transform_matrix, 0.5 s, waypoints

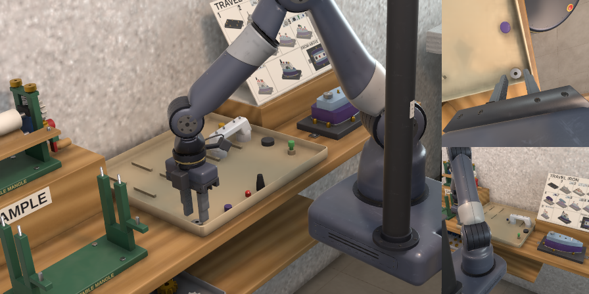R 309 351 43, 0 0 -100, -100 -8 0, 35. Base. Camera -758 1189 850, 68 -59 -44, -68 -73 -8
matrix: 0.085 -0.996 0.000 0.309 -0.996 -0.085 -0.003 0.351 0.003 0.000 -1.000 0.043; gripper: 0.035
base: 0.000 0.000 0.000

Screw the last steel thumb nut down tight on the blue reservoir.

matrix: 0.085 -0.996 0.001 0.309 -0.996 -0.085 -0.002 0.351 0.002 -0.001 -1.000 0.024
